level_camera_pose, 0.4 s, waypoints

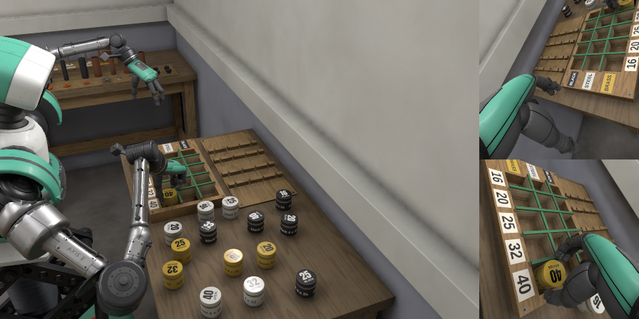R -212 711 950, 0 100 0, 42 0 91, 57, tips 15 11 125, 24 82 125, 6 83 125, -10 40 62, -22 39 56. L -342 601 1361, -1 100 -1, -91 -1 41, 93, tips 15 7 124, 24 -101 126, 7 -101 125, -10 -40 66, -21 -39 60. Base. Camera 1642, 0 54 84, 100 1 0
R447678488500600500542500591057t500500500i500500500m500500500r500500500l500500500 L415650590499600499409499541093t500500500i500500500m500500500r500500500l500500500 B500500500

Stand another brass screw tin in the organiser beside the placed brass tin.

R451671472500600500542500591057t500499500i500499500r500500503l501500503 Lm500499499
